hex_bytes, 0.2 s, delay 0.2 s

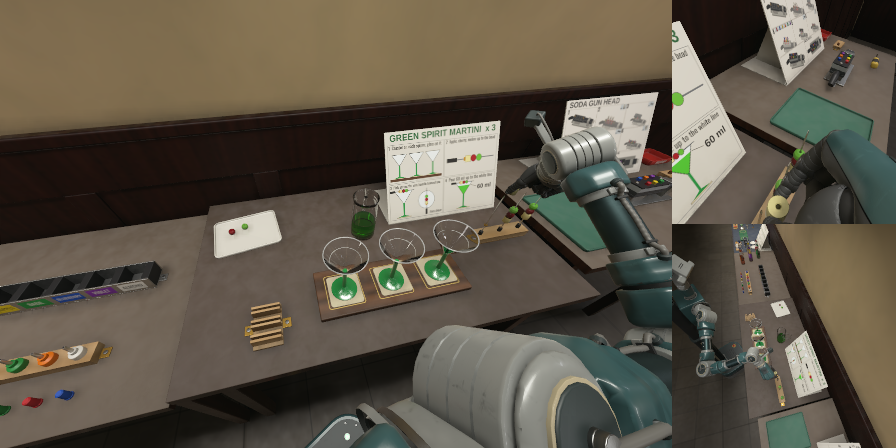R 464 378 491, -16 91 39, 93 1 38, 6, tips 16 31 124, 16 60 125, 6 45 62, -11 42 56, -22 41 51. Base. Head -38 46. Camera 1419, 0 72 70, 100 0 0

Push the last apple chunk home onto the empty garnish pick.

83281D86B800800800FFF800800800800800800800800800800800800800800800800800800800800
